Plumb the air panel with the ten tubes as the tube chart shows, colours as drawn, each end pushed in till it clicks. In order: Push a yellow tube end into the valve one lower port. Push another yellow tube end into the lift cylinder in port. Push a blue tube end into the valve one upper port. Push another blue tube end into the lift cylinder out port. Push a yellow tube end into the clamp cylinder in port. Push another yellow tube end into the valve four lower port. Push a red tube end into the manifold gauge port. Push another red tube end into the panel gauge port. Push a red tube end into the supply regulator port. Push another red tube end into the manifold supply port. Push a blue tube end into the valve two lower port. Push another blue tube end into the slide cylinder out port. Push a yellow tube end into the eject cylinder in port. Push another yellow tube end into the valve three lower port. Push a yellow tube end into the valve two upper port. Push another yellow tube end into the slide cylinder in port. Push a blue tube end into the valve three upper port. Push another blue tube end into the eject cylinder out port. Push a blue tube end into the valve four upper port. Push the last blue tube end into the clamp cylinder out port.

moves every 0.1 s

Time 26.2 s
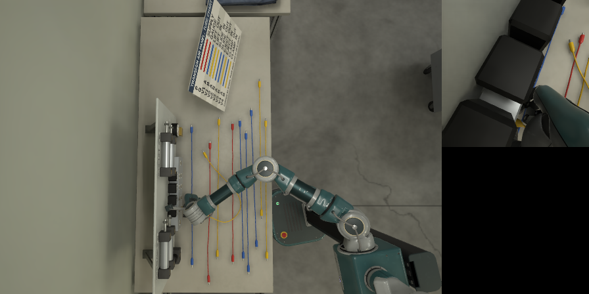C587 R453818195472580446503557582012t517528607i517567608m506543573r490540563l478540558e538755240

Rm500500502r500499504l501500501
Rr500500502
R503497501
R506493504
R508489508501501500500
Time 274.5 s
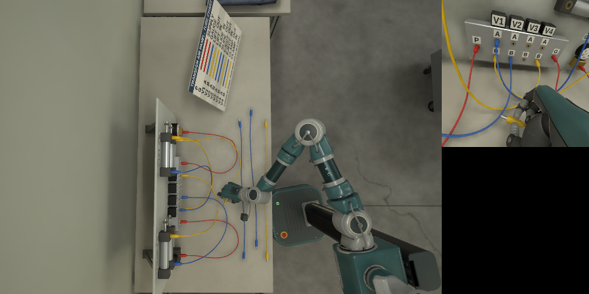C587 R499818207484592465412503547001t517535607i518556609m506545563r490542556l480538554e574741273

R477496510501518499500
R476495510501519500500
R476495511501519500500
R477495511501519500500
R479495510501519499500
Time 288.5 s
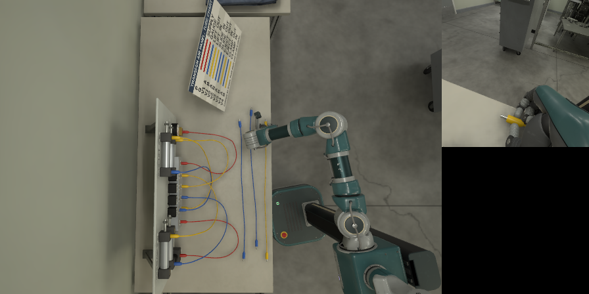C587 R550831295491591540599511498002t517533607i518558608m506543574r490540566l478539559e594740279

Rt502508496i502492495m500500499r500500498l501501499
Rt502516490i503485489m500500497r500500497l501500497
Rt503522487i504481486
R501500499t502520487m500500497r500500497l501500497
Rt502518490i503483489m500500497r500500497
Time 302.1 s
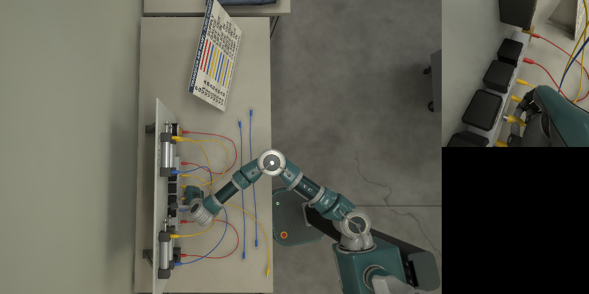C587 R454805208459584465506541591000t516536606i518557608m506545562r490543556l480538554e541743247

R495498498
R494498498
R493498498
R492498498
R491498498
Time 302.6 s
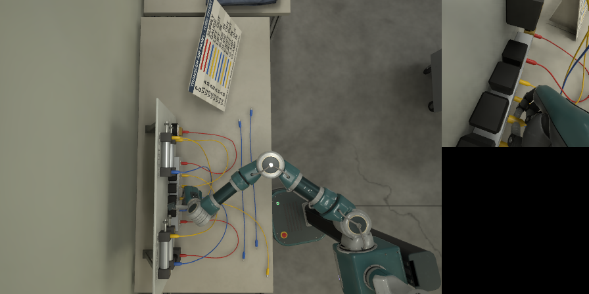C587 R452805208459584465506540591000t516536606i518557608m506545562r490543556l480538554e539743245

R493498498
R493498498
hold
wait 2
R497499498
R500499499
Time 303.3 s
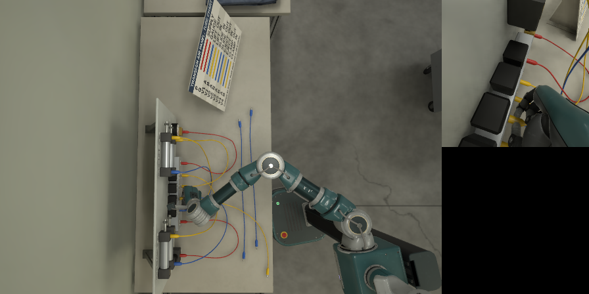C587 R452805208458584465506541591000t515536605i518557608m506545562r490543556l480538554e539744245

R503499499
R505499498
R505498498
hold
R504498498
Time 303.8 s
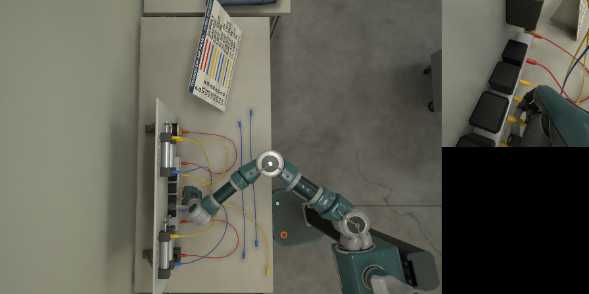C587 R452805208458584465506541591000t517536606i518557608m506545562r490543556l480538554e540743246

hold
hold
R503498498t502516490i503484489l500500501
Rt501506497i501494497l500500501
Rt500499500i499500500l501500500
R502499499i499501500l501500500
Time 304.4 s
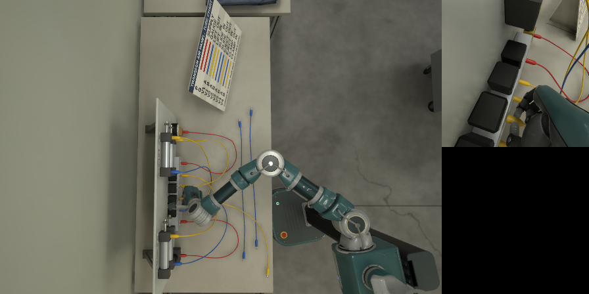C587 R453805208458584465506541591002t517535606i518558609m506545562r490544556l479538554e540743246

Rt500498500i500502500
R502499499t500497500i500502499
R505495501t499494501i499507499m500499502r500499501l500500501
R510489503t500493501i499509499m500499506r500497503l500500502
R518485504t500496500i499506500r500496505l500501504
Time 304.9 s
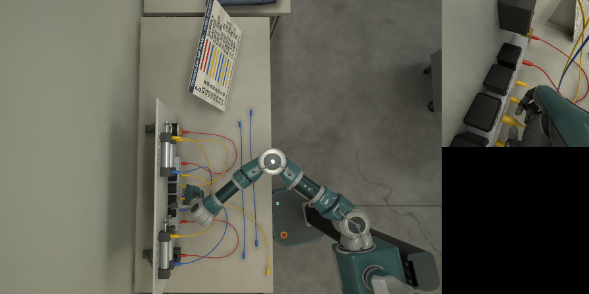C587 R456802209458584465506541591012t517528607i517566608m506544566r490541558l479538555e541742248

R525483503501500500500i500502500m500500506r500498506
R536482499503499500500t500501499i500499500m500500506l500501503e515489518
R546484494505498499500
R550488486505499499500m500500504r500500502
R549494479505498499500r500500502l500500501
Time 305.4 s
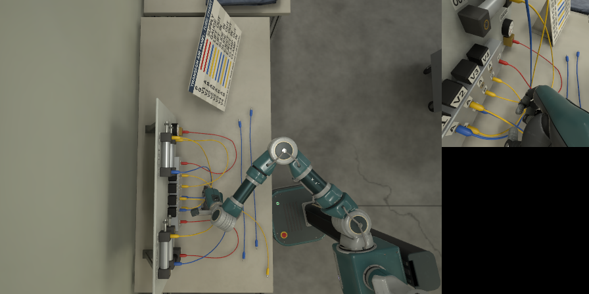C587 R477794206459586470504535594012t517528606i517566608m506544574r490540563l479539559e549738257

R545500471505494500500r500500502
R541506465504489500500r500500502
R537510460503486501500
R534511458503484501500
R532513456503484501500
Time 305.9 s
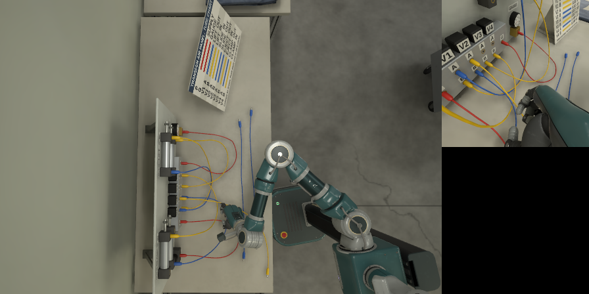C587 R496798189464588468485528595012t517528606i517566608m506544574r490540566l478539560e547740254

R530515455503486501500e479505476
R530515455503486501500
R530515455503486501500
R530515456503486501500
R529515455503487502500
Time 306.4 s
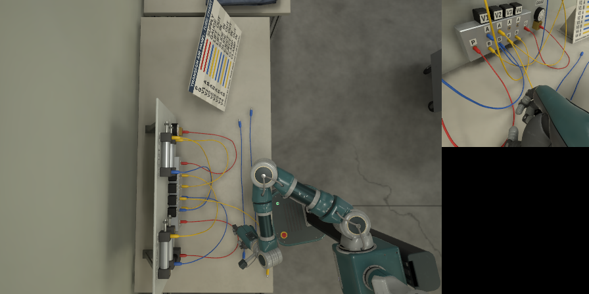C587 R514807163471589465457521588012t517528606i517566608m506544574r490540566l478539560e534745238

R529515455502487502500
R529515455502486501500e482506453
R530515455503486501500e482497446
R530514455503485502500e484490441
R530514457503484502500e489493444
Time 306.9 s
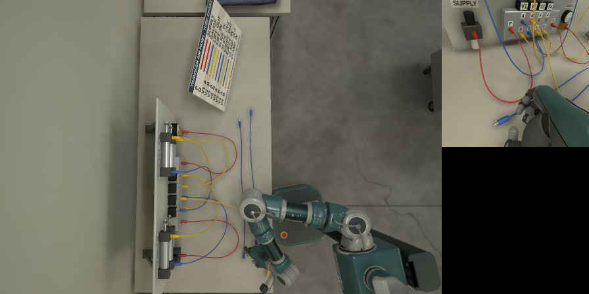C587 R529816139478590463435515574012t517528606i517566608m506544574r490540566l478539560e524746209

R530512459504483501500e495503450
R530510463503482502500e500508455
R529508468502481503500
R527503477502481503500
R523499486502482503500
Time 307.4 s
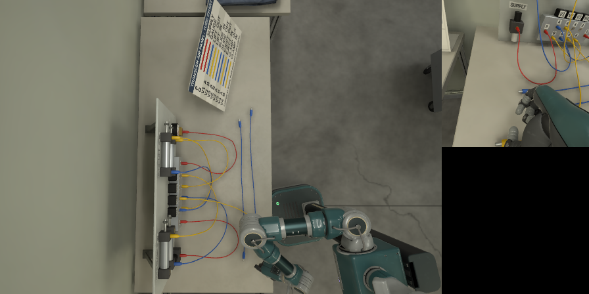C587 R544820122486591462413508549012t517528606i517566608m506544574r490540566l478539560e524748186

R518498493501482504500
R514500497501482504500e500497499
R512507499501484503500e500504503
R510514500501487503500
R506515499501491502500
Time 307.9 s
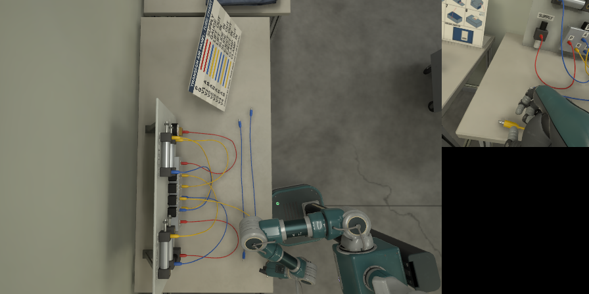C587 R551823121492591460403501522012t517528606i517566608m506544574r490540566l478539560e524748183

R503513499500495501500
R501508499500498501500
hold
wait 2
R500500500
R499502499
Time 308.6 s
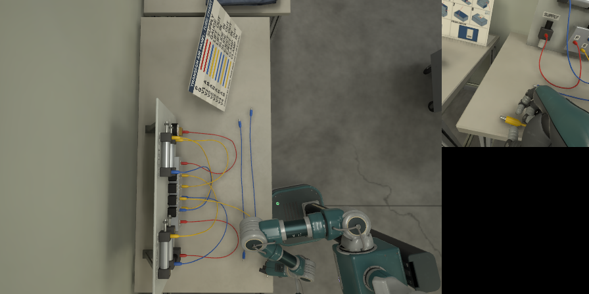C587 R551826121492591460402500519012t517528606i517566608m506544574r490540566l478539560e524749183

R498504499
R498505499500501500500
R498505499
R499505499
R500505499
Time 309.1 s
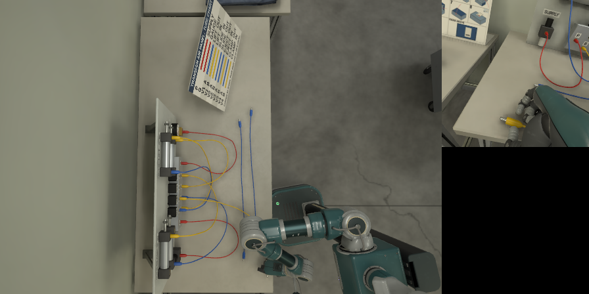C587 R549829121492591460402500520012t517528606i517566608m506544574r490540566l478539560e524751183

R500505499
R500505499
R501506499
R501506499
R501505499
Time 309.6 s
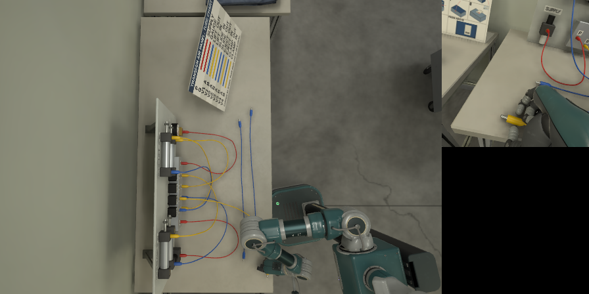C587 R549832121492591460402500520012t517528606i517566608m506544574r490540566l478539560e525752183

R501503499
R501500499
Rt500500501
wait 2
R501500500
Rt500499500
Rt500503500i500496500
Rt500505500i500495500
